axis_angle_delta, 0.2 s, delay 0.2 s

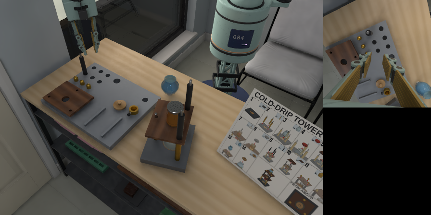R 488 -736 1042, 0 2 -100, -47 89 1, 37. Base. Camera 1480 -336 1774, -67 -5 -74, -8 100 1

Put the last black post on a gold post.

position: -4.0 -6.5 -2.6; rotation: -0.99 0.15 0.00 1.3
base: 0.0 0.0 0.0
